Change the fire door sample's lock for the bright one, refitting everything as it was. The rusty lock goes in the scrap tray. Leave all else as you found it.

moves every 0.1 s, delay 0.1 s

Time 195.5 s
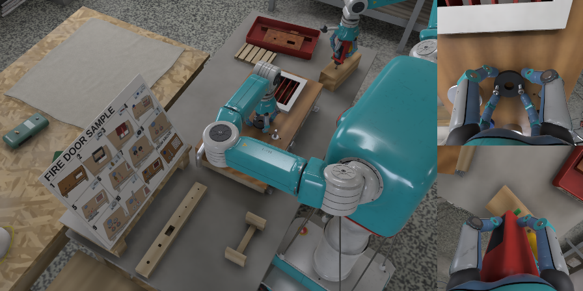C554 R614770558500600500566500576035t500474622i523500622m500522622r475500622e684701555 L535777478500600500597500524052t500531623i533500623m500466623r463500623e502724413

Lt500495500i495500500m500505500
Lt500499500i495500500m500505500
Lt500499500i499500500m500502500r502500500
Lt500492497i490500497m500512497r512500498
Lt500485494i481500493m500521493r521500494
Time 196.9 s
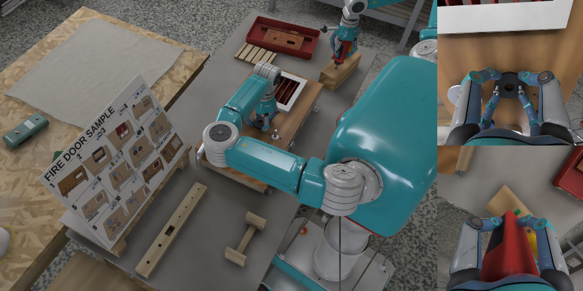C554 R614770558500600500566500576035t500474622i523500622m500522622r475500622e684701555 L535777478500600500597500523045t500527622i528500622m500468623r469500622e502723414

L501485500
L501479500
L501475499
L505477493
L509482487500499500500
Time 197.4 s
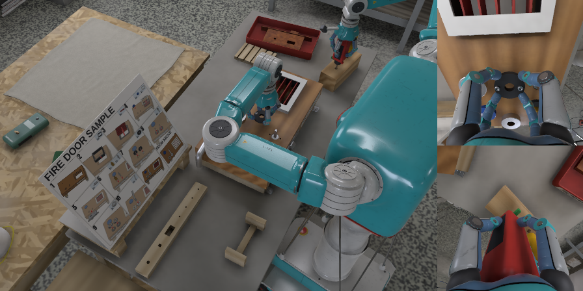C554 R614770558500600500566500576035t500474622i523500622m500522622r475500622e684700555 L536767478500600500597500524045t500527622i528500622m500468623r469500622e502718413

L514490480
L517497476500498500500
L518500474500497500500
L517501475
L512505483500499500500i478499491m501525490
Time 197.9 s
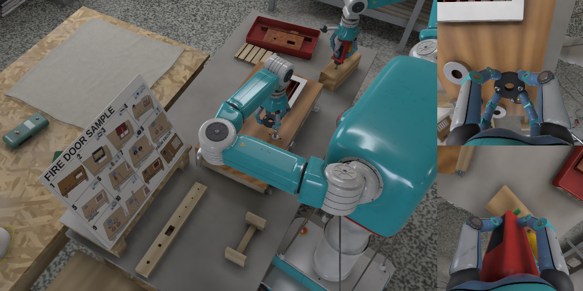C554 R614770558500600500566500576035t500474622i523500622m500522622r475500622e684701555 L544765465500600500596500527045t500527622i528500622m500468623r469500622e499717408

Ri457501466r543501467 L507508491
Ri457501466r543501467 L503506496
Ri457501466r543501467
Ri457501466r543501467
Ri457501466r543501467
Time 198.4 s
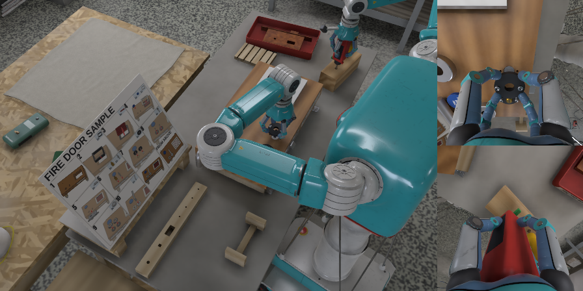C554 R614770558500600500566500576035t500474622i523500622m500522622r475500622e684701555 L546768463500600500596500527045t500527622i528500622m500468623r469500622e499719408

Ri457501465r543501466
Ri457501465r543501466
Ri457501465r543501466
Ri457501465r543501466
Ri457501465r543501466 Li478499491m501525490r518499494
Ri457501465r543501466 Li478499491m501525490r518499494
Ri457501465r543501466 L501499500i478499491m501525490r519499494
Ri457501465r543501466 L501500502t500484494i478499491m501525490r519499494
Ri457501465r543502466 L502501505i478499491m501526490r519499494
Ri457501465r543502466 L502503504i478499491m501526490r519499493
Ri457502465r543502466 L502505502500501501500i478499491m501525490r519499493
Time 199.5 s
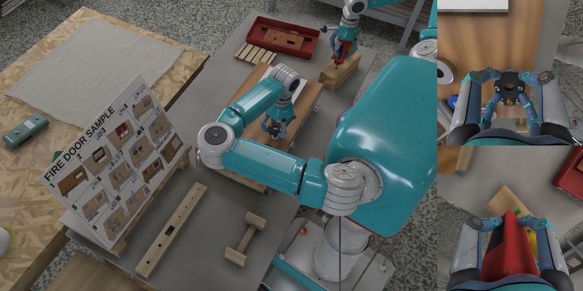C554 R614770558500600500566500576035t500474622i523500622m500522622r475500622e684700555 L546769464500600500596500527045t500527623i528500622m500468623r469500622e500719409

Ri457502465r543502466 L501507500t500484493i478499491m502525490r519499493
Ri457502465r543502466 L501508499i478499491m502525490r519499493
Ri457502465r543502466 L501508499i478499491m502525490r519499493
Ri457502465r543502466 L501507499500501500500i478499491m502525490r519499493
Ri457502465r543502466 L501506500i478499491m502525490r519499493
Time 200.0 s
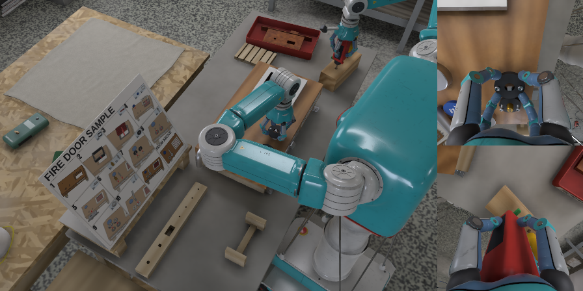C554 R614770558500600500566500576035t500474622i523500622m500522622r475500622e684701555 L546774464499600500597501526045t500527623i528500622m500468623r469500622e500722409

Ri457502465r543502466 L501505500i478499491m502525490r519499493
Ri457502465r543502466 L501504499i478498491m502525490r519499493
Ri457502465r543502466 L501504499i478498491m502525490r519498493
Ri457502465r543502466 L500505499501499500500i478498491m502525490r519498493
Ri457502465r543502466 L500505500501498500500i478498491m502525490r519498493
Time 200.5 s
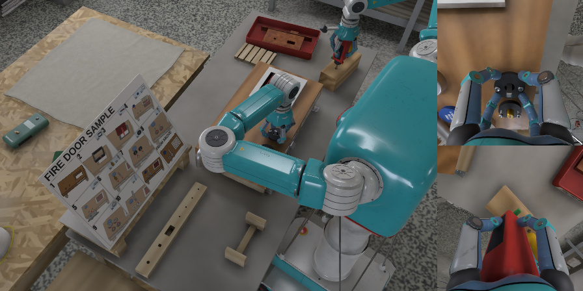C554 R614770558500600500566500576035t500474622i523500622m500522622r475500622e684700555 L546777464499600500596501526045t500527623i528500622m500468623r469500622e500724409

Ri457502465r543502466 L500503500i478498491m502525490r519498493
Ri457502465r543502466 Li478498491m502525490r519498493
Ri457502465r543502466 Li478498491m502525490r519498493
Ri457502465r543502466 Li478498491m502525490r519498493
Ri457502465r543502466 Li478498491m502525490r519498493
Ri457502465r543502466 Li478498491m502525490r519498493
Rt500532479i457502465m501459469r543502466 Li478498491m502525490r519498493
Ri457502465r543502466 Li478498491m502525490r519498493
Ri457502465m501459469r543502466 Li478498491m502525490r519498493
Rt500532480i457502465m501459469r543502466 Li478498491m502525490r519498493
R500496499i457502465m501459469r543502466 Lt500488496i483499494m502519494r514499495
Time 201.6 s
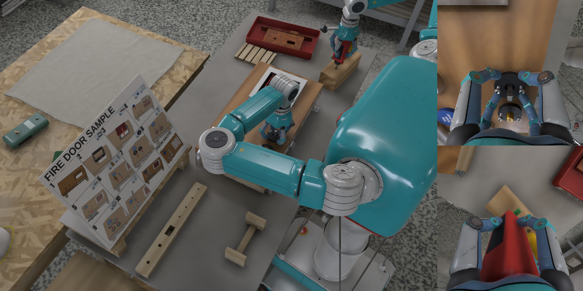C554 R614770558500600500566500576035t500474622i523500622m500522622r475500622e684701555 L546778465499600501596501527045t500527623i528500622m500468623r469500622e500725409

R500490499i457502465m501459469r543502466 Lt500496499i494499499m501507499r505499499
R501483500i457502465m501459469r543502466 Lt500501500i501500500m500499500r499500500
R501476499i457502465m501459469r543502466 Lt500502500i502500500m500498500r498500500
R500471499i457502465m501459469r543502466 Lt500503500i503500500m500497500r497500500
R500469500i457502465m501459469r543502466 Lt500504500i504500500m500496500r496500500
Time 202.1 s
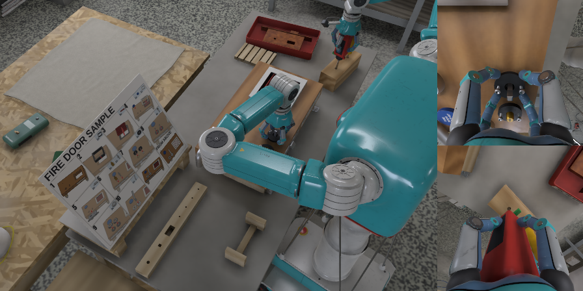C554 R614761557500600500566500575035t500474622i523500622m500523622r475500622e686698554 L546778465499600501596501527050t500529623i531500623m500466623r467500622e500725409

R500468499i457502465m501459469r543502466 L500498499t500516500i513500500m500487500r486500500
R496465496500499500500i457502465m501459469r543502466 L500492499t500527499i524500499m500475499r475500500
R491463490500497500500i457502465m501459469r543502466e492493502 L500483499t500530499i528500500m500470499r471500500
R482466480500494500500i457502465m501459469r543502466e481493506 L499471499t500527500i528500500m500472500r472500500
R473471471500490500500i457502465m501459469r543502466 L497463499t500519501i522500500m500481500r481500500
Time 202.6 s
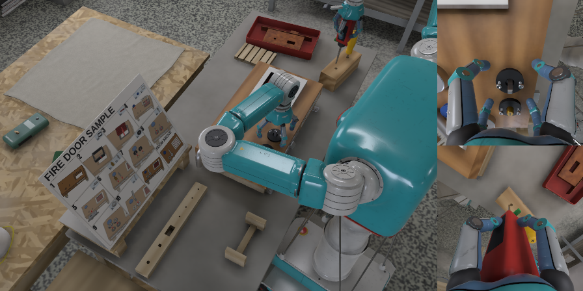C554 R610744553500600500562500579035t500474622i523500622m500523622r475500622e682694555 L546771464499600501596501527112t500562623i559500624m500436623r438500623e500721409

R468475466500488500500i457502465m501459469r543502466 L487462497t500510501m500491500
R467476465500488500500i457502465m501459469r543502466 L476465494t500504500
R466480463500487500500i457502465m501459469r543502466 L464474491
R465486462500487500500i457502465m501459469r543502466 L454485489
R465492461500487500500i457502465m501459469r543502466 L449492489
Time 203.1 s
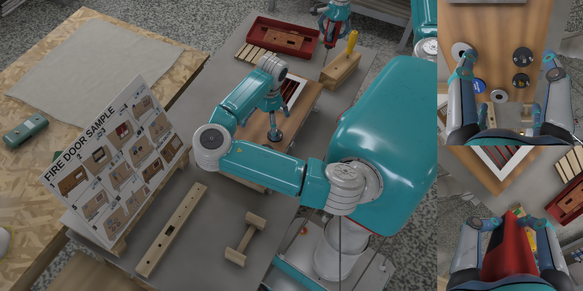C554 R589733532500600501539499592035t500474622i523500622m500523622r475500622e657694560 L528755461499600501596500527126t500572623i573500623m500427623r427500623e495712398

R465496461499487501500i457502465m501459469r543502466e449499497 L448495489
R465498461499487501500i457502465m501459469r543502466e449498493 L448496488
R465498461500486500500i457502465m501459469r543502466e448499489 L449496488500500500500
R464498461500486500500i457502465m501459469r543503466e448500485 L452496490501499497500
R464498462500487501500i457502465m501459469r543503466e451499481 L458496494502499492500
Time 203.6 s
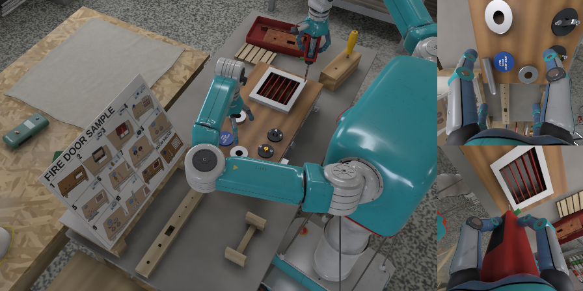C554 R569733512501600500515500599035t500474622i523500622m500522622r475500622e628694555 L500754456504600502596496528126t500572623i572500623m500427623r427500623e492712384

R465498462500487501500i457502465m501459469r543503466 L475496500504499488500
R466498461500486500500i457502465m501459469r543503466 L493497504505499484500
R465498461499486501500i457503465m501459469r543503466 L503498507506498483500
R465498462499487501500i457503465m501459469r543503466 L508499508506498483500
R465498462500487501500i457503465m501459469r543503466 L510499508505498484500
